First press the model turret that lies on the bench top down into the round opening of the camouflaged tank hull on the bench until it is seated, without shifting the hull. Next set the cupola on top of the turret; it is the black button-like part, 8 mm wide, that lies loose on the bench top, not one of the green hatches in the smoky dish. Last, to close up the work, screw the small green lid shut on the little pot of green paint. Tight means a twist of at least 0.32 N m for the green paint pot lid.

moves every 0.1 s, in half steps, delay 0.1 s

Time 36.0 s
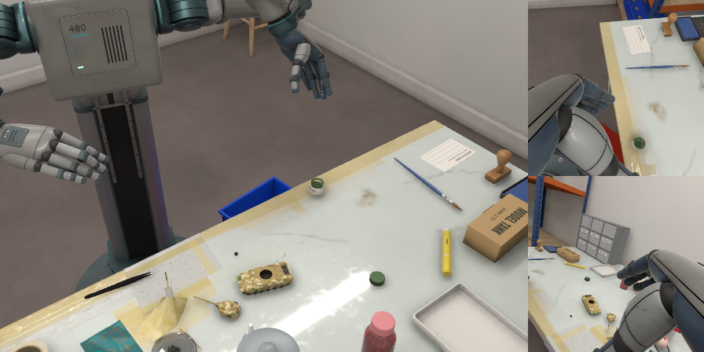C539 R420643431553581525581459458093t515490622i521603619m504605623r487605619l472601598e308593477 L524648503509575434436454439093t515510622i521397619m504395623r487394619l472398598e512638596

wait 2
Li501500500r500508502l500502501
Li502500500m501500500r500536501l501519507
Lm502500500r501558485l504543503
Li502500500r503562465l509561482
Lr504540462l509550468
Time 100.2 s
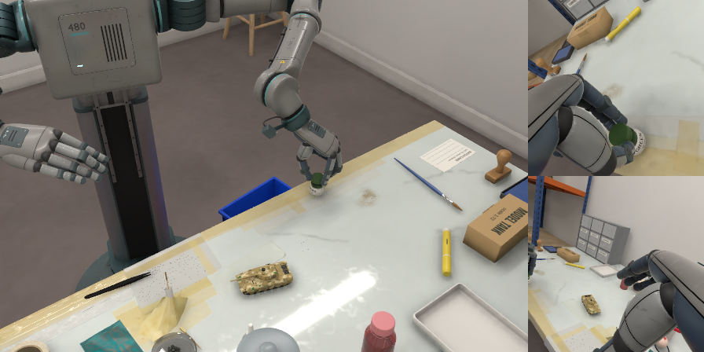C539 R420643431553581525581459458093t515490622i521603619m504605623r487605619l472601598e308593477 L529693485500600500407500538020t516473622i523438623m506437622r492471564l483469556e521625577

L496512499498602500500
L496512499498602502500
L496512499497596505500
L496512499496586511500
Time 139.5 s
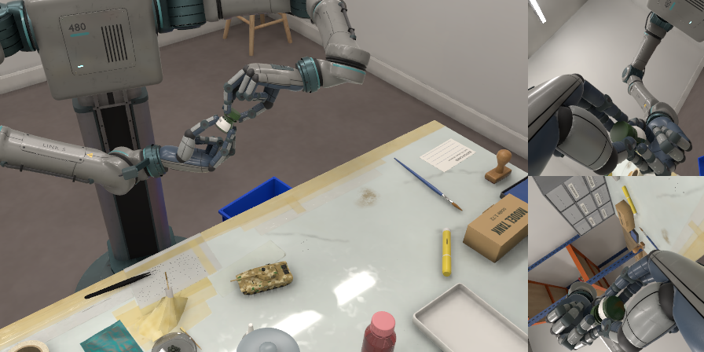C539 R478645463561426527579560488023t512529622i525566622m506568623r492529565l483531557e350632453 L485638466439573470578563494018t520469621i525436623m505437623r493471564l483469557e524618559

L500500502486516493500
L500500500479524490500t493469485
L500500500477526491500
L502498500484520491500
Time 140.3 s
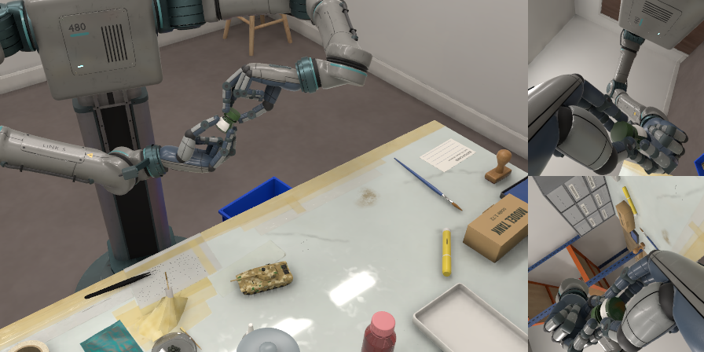C539 R478645463561426527579561488022t513530622i524564622m504568623r492529565l483531557e350632453 L485638466439573470579554470018t520469622i525436623m506436623r493471564l483469557e523616553

Rt506517494i498494499m500488496r500500499 Lt489474488i497515496m500513494
Rt500501500i499500500m499500500r500499500 Lt489477490i497513497m500511495
Rt500498500i500502500m499502500r499500500 Lt489480492i497512497m500510496
Rt502496500i500504500m499504500r500501500 Lt493482493i497510498m500511496
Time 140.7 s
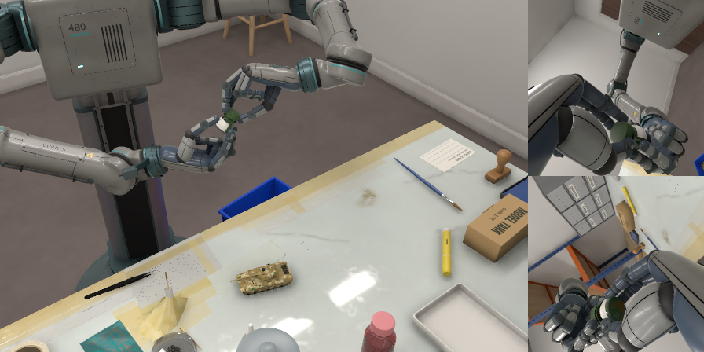C539 R478645463561426527579560488023t511529622i524565622m505569624r492529565l483531557e350632453 L485638466439573470579554470019t516469622i525437623m506434623r493471564l483469557e523616553

Rt502487499i501512501m500509499r500500503l500500502 Lt501486495i498505498m500510496r499500498l500501500
Rt502484499i500519501m501512499r500501507l500499506 Lt506487496i499503499m500512495
Rt502489500i500519500m502507499r499501507l499500507 Lt508487496
Rt501496501i499508500r499501506l500500507 Lt507486496l501500501
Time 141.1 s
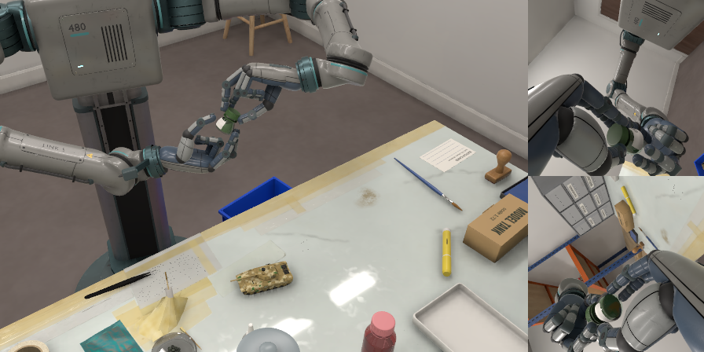C539 R478646463561426527579561489044t514518621i525577623m505578623r492529568l483531559e350632453 L485638466439573470579554470019t507470621i524440622m507433624r492471564l483469556e523616553

Rt501501501i499496500r499502504l499501507
Ri499493500r500501503 Lt504487496i499502499m499509497
Rr500501503l499501505 Lt504489497m499508497
Rl500501502
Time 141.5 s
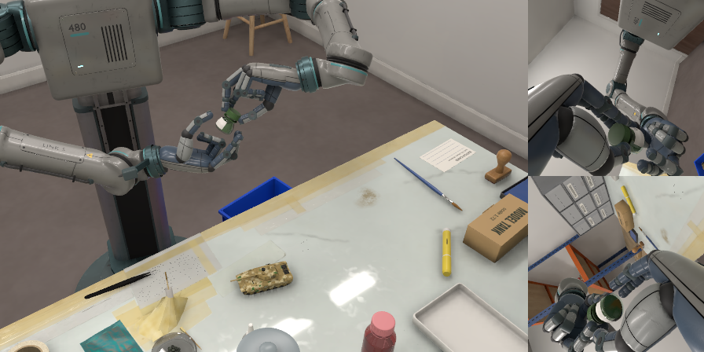C539 R478646463561426527579561489052t515514622i524582623m506581623r491531575l482531567e350632453 L485638466439573470579554470020t512471622i524438623m507434623r492471564l483469556e523616553

Rm500499500r500500502l500501502
Rl500501502
hold
hold
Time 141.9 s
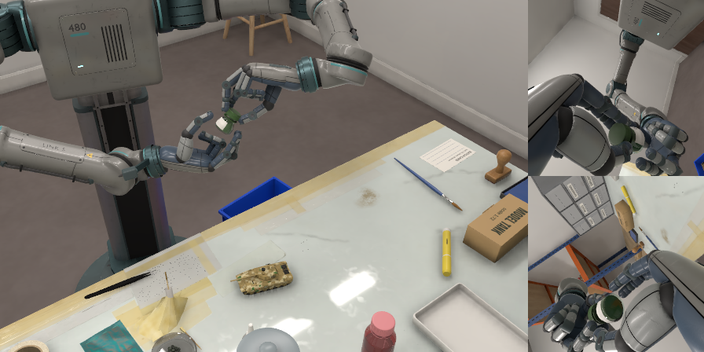C539 R478645463561426527579561489050t515515622i524580623m506580623r491531578l482532570e350632453 L485638466439573470579554470021t514472622i524438623m506434623r492471564l483469556e523616553

Rt500501499i500499500 L500500500509490504500
Rt500506499i500496500m500497500r500500498l501500499 L500500500518478508500
Rt500501500i500499500m500499500r500500499l501500500 L498498500527468512500t503487496i499504499
Rt500506499i500497500m500497500r500500498l501500499 L498496500534460515500
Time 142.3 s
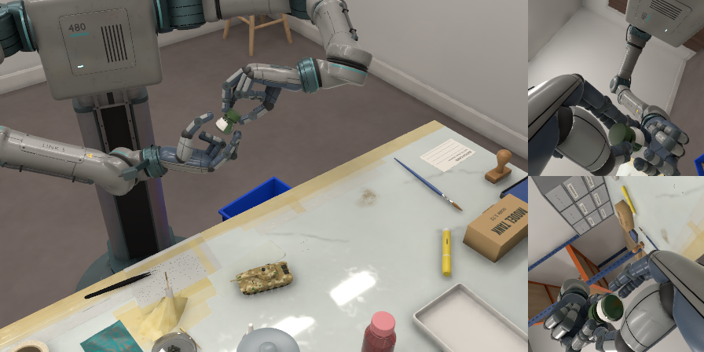C539 R478646463561426527579561489048t515517622i524579623m506579623r491531578l482532570e350632453 L485638466439573470579558480021t514472622i524438623m506434623r492471564l483469556e523617555

Rt500501500r499500500l500500501 L500496500534458517500t503486496i499505499m500509497
Rt500502500i500497500r500500499 L500498500534456517500t502484495i498507498
Rt500499500i500499500r500500501 L500500500536456517500
Rt500503500i500497500m500497500r500500499l501500500 L500498500534458517500
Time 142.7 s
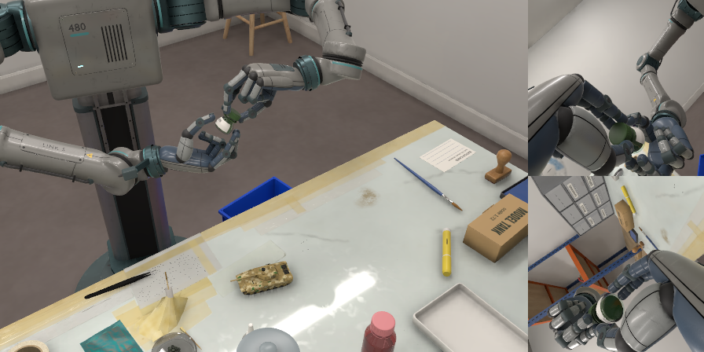C539 R478646463561426527579561489042t515520622i524576623m506577623r491531578l482532570e350632453 L485638466439574471571567521020t515471622i524437623m506434623r492471564l483469556e523620566

Rt500499500i500501500m500499500r500499500l501500501 L500498500528464514500
Ri500501500r500499500 L500498500521472512500
Rm500501500r500499500 L500498500512486508500
Rr500500499 L500500500
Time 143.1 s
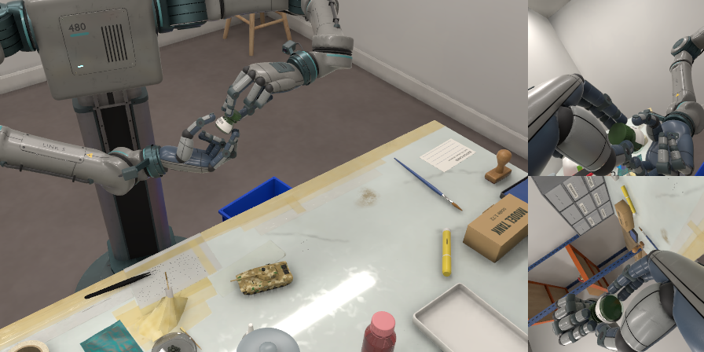C539 R478645463561426527579561489040t515520622i524576623m506575623r491531578l482532571e350632453 L485638465439574470554566553020t515471622i524437623m506434623r492471564l483469556e522623575

Lt501486496i499505499m500508497
Lt501489497i499504500m500507498
hold
hold
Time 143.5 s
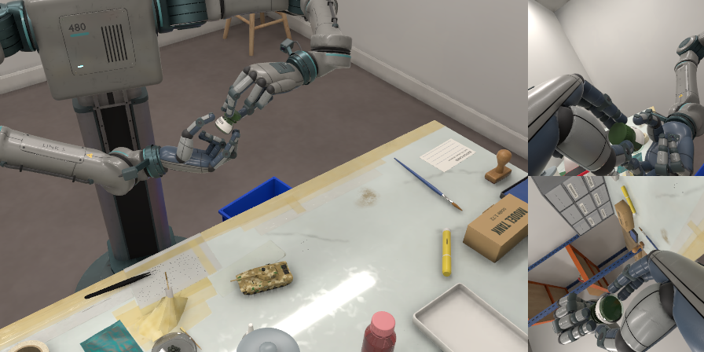C539 R478645463561426527579561489042t515519622i524576623m506576623r491531578l482532571e350632453 L485638465439573471552565555021t515471622i524437623m506434623r492471564l483469556e522624576

hold
Rt500504500i500495500m500496500
Lt501487496
Rt500504500i500495500m500496500
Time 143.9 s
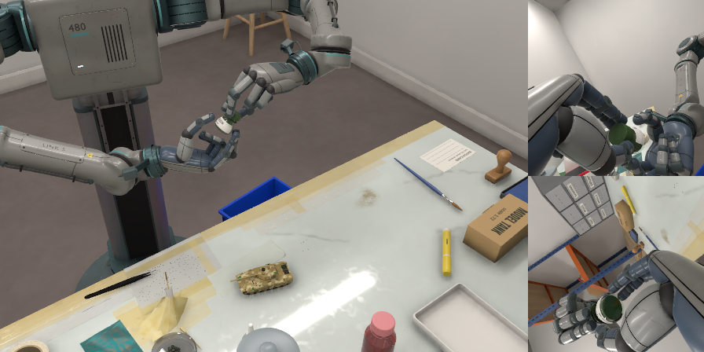C539 R478646463561426527579561489041t515520622i524575623m506575623r491531578l482532571e350632453 L485638465439573471552566555021t515472622i524437623m506434623r492471564l483469556e522624576

Rt500504500i500495500m500496500
Ri500495500m500496500 Lt501486496m500508497
Rt500503500i500495500m500496500
Rt500504500i500497500m500496500
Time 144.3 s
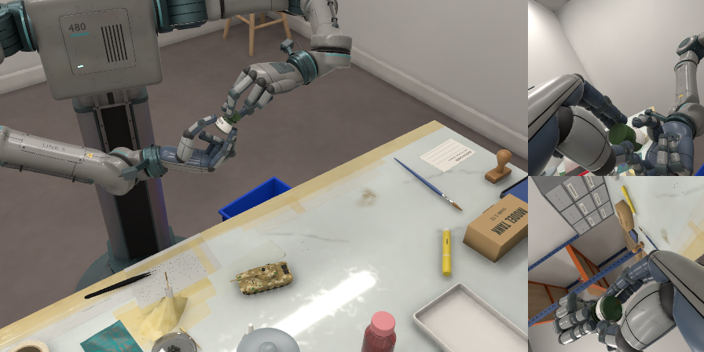C539 R478646463561426527579561489029t515524622i524568623m506569623r491531578l482532571e350632453 L485638465439573471552566555021t515471622i524437623m507434623r492471564l483469556e522624576

Rt500499500i500499500m500496500
Rm500496500
Rt500504499i499495499m500499499l500501500
Rt501512497i499493499m500498499r500499497l501500498
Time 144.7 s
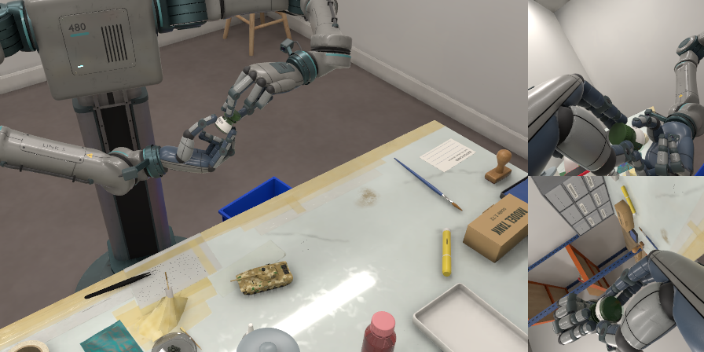C539 R478646463561426527579561489029t515523622i524568623m506566623r491531578l482532571e350632453 L485638465439573471552566555021t515471622i524437623m507434623r492471564l483469556e522624576

Rt501514497i499493499m500497499r500499496l502499496
R500500498t501512497m500496499r500499496l502499496
Ri499492498r500499496l502499496
R500500500t501510497m500495498r500499496l501499496
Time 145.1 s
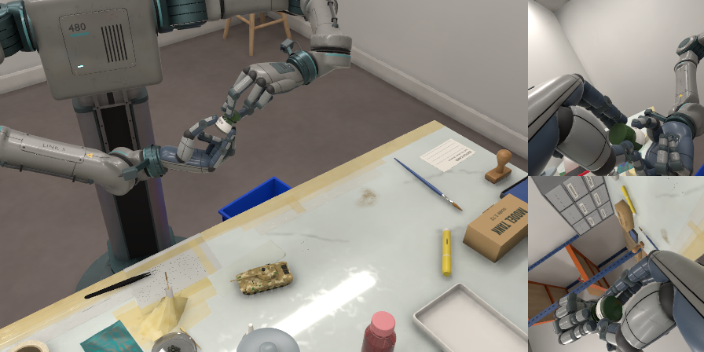C539 R478645463561426527579561489025t515526622i524567623m506567623r492530575l483531567e350632453 L485638465439573471552566555021t515471622i524437623m507434623r492471564l483469556e522624576

Rr500499496l501499496
Rr500499496l501499496
Rt501511497i499493499r500499496l501500497
Rr500499496l501500497
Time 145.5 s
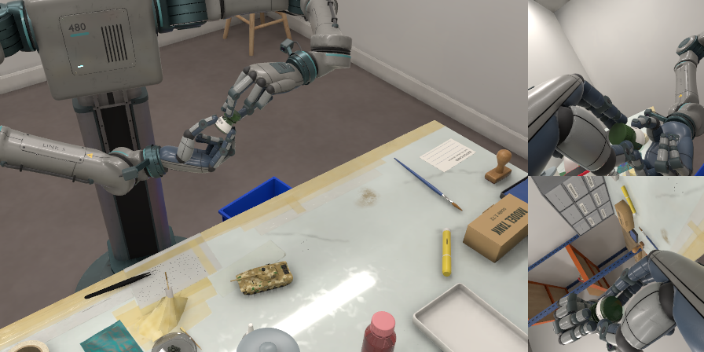C539 R478645463561426527579561489025t515526622i524566623m506566622r492529570l484530561e350632453 L485638465439573471552566555021t515471622i524437623m507434623r492471564l483469556e522624575

Rt501512497r500499496
Rr500499496l500501498
Ri499492499r500500496
Rl500501499
Rt501513496i499491498m500495498
Rr500501497
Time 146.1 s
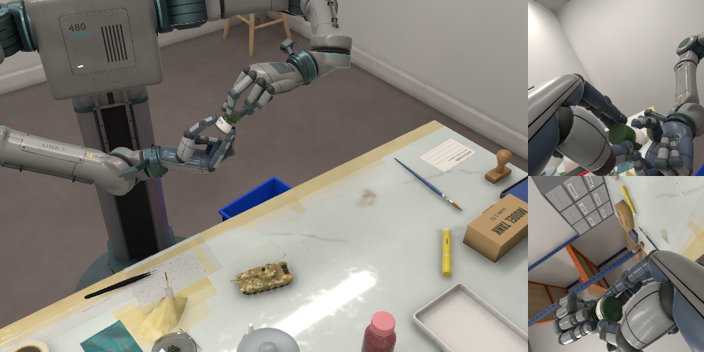C539 R478645463561426527579561489025t515526622i524566623m506566622r492528566l483531557e350632453 L485638465439573471552566555021t515471622i524437623m507434623r492471564l483469556e522624576

Rt502521493i498487497m500491497r500501498 L500500500495506497500t503479492i499508498m499512495r500499500l501500502
Rt504530487i497483495m499486494 L500500500486518491500t504472488i498512497m499516493
Rt504531487i497482495m499485494 L500500500477526489500t504471488r500500499l501500501
Rt505532486i497481494m499484493r499500498 L502500500475530489500t503472488i498513497m499516493
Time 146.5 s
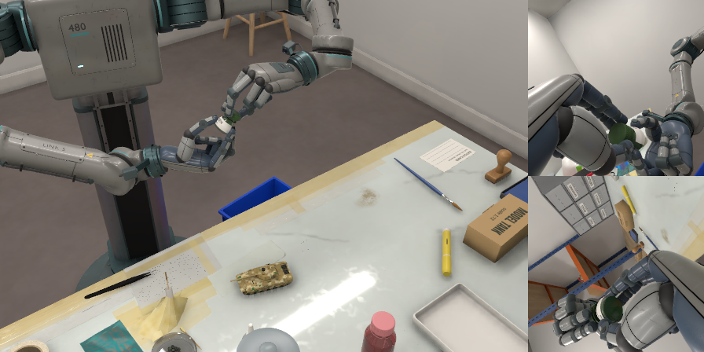C539 R478645463561426527579561489024t514527621i524565623m506565622r492529565l483531557e350632453 L485638466439574471558566548019t516470622i524437623m506434623r492471565l483469557e522623573

Rt506533486 L502500500482524492500t501471487i498514496m499517492
L502498500491510496500t500470486i498515496m499517492
Rt508533485i497482495r500500498 Lt500468484i497516495m500518491
L500498502
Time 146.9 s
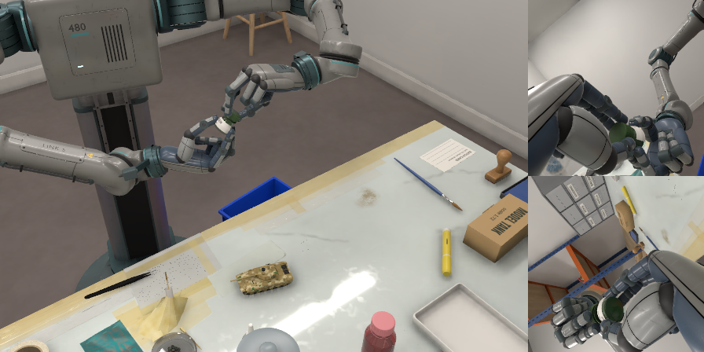C539 R478645463561426527579561489023t512527621i524564623m505565622r492529564l483531557e350632453 L485638465439574471568568529018t519469622i524437623m505435623r492471564l483469557e523621568

Lt499469485
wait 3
Lt497469485
Rt509533485i497480494
hold
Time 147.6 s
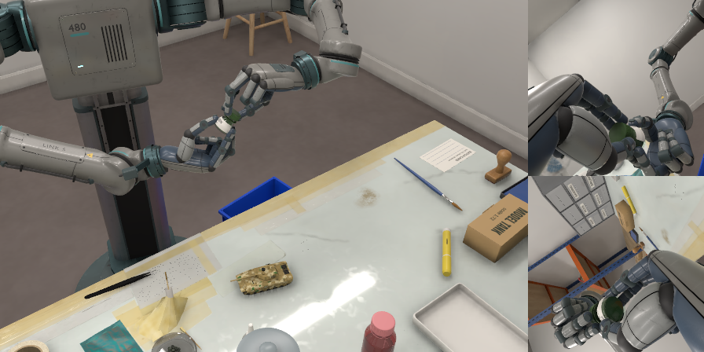C539 R478645463561426527579561489023t513528621i524565623m505565622r492529564l483531557e350632453 L485638466439574470568568529018t519469622i524438623m506435623r492471564l483469557e523621568

hold
L500498500491512496500
L502498500482522492500
L502500500479524490500t496469485
L500500500479524490500
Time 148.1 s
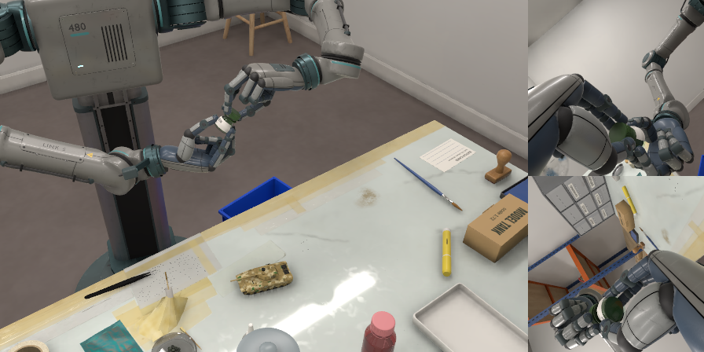C539 R478645463561426527579561488023t513527621i524565623m505565622r492529564l483531557e350632453 L485638466439573470572567519018t519470622i524437623m506435623r492471564l483469557e523620565

L500500500479524490500e501496469
Rt512533485 L500500500481524490500t495469484m500517492
L502500500489514494500
Lt493469484
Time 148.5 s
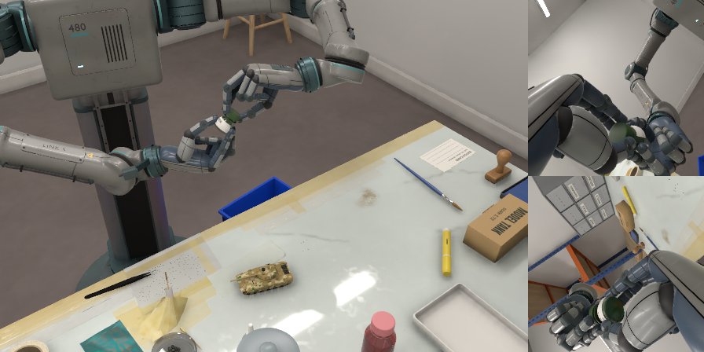C539 R478645463561426527579561488022t511528621i524564623m505566622r492529564l483531557e350632453 L485638466439574470578563496018t520469622i524437623m506436622r492471564l483469557e524618559

L500498502500502498500
hold
Rt514533484 Lt491469484
L502500500498502498500
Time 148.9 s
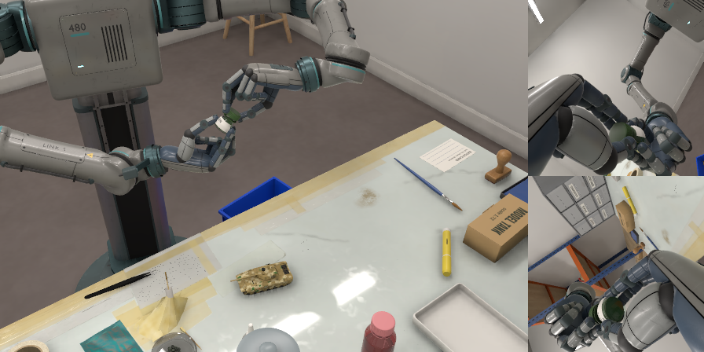C539 R478645463561426527579560488022t511528621i524564623m505566622r492529564l483531557e350632453 L485638466439574471578562493018t520469622i524437623m507436622r492471564l483469557e524618558

L502500502491512496500
L502498502484520493500
L502498500487514495500t490469484
L500500500
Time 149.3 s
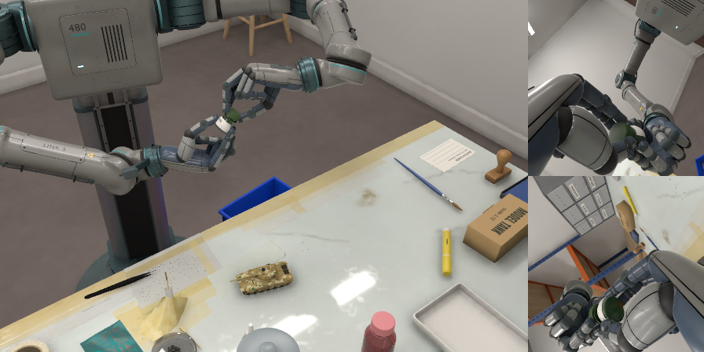C539 R478645463561426527579560488022t512528621i525564623m506566622r492529564l483531557e350632453 L485638465439573470579559482018t520469622i524437623m507436622r492471564l483469557e523617556

Rt515533484i496480494m500483493
L502500502500502498500t488469484
hold
Rt512526490i497484496m499487495r500500499 Lt488472486i499514496m499515493
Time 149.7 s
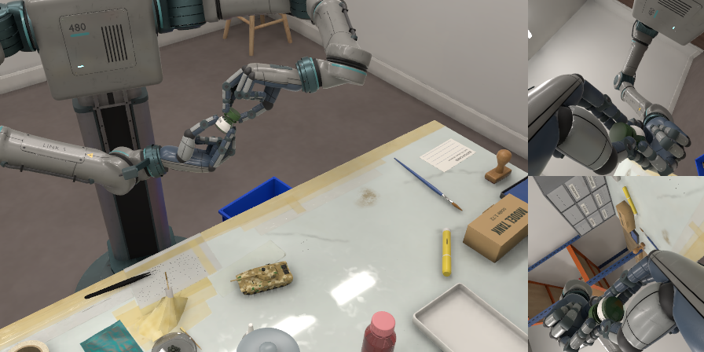C539 R478645463561426527579560488022t512528621i525565623m507566623r492529564l483531557e350632453 L485638465439574470579558482018t520469622i524437623m507435622r492471564l483469557e523617556

Rt505509498i499495499m499495498l501500500 Lt489476489i499511497m499513495
Rt500499500i500501500m500501500r499500500l500500499 L500498502t490480491i499509498m500511496
Rt501497500i500505500m500503500r499500500l500500501 Lt491482493i499506499
Rt500495499i500508500m500503499r500500499l500500501 Lt494485494i499505499m500512495
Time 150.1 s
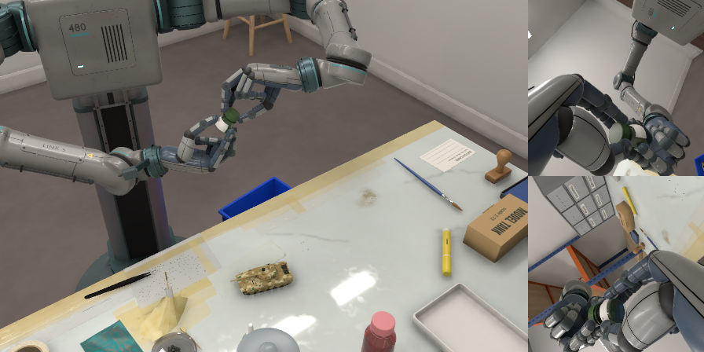C539 R478645463561426527579561488026t512526622i525564623m507570623r492529564l483531556e350632453 L485638466439574471579558482019t512469621i525438623m506432624r492471564l483469557e523617556

Rt502486500i500513500m500513499r500500503l500501505 Lt501490497i499502500m499511496
Rt503488500i500515499m500513499r500502509l500500505 Lt505490497i499499500
Rt503493500i498511499m500507500l500501509 Lt506489497m499513495
Rt502499500i499503499r500501506l500500505 Lt505489497i499500500m500514495
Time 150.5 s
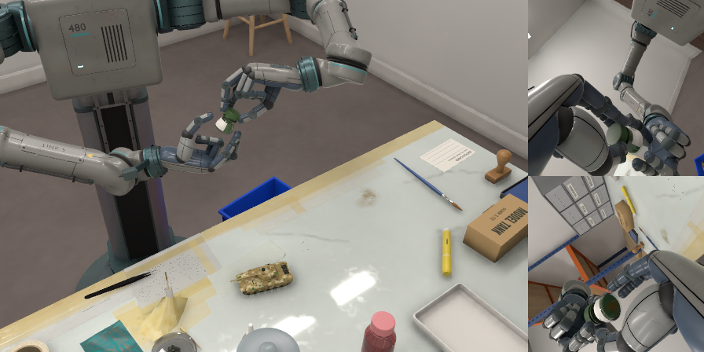C539 R478646463561426527579561489053t514514621i525582623m507582622r492530572l482531562e350632453 L485638466439574471579558481019t510470621i524439623m506432624r492471564l483469557e523617555

Ri499498500r500501506l500501508
Rr500501503l500500505
Rr499501503l500501505
Lt503487496i500502499m499512495
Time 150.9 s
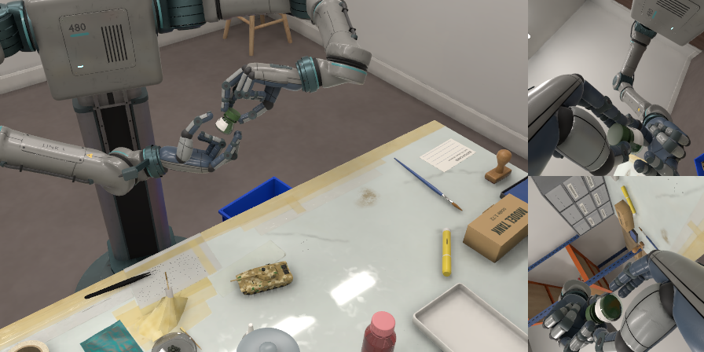C539 R478646463561426527579561489050t515515622i524580623m507580623r492531577l482531568e350632453 L485638466439574471579558481020t512470622i524438623m507433623r492471564l483469557e523617555

Rl500501502
hold
hold
hold
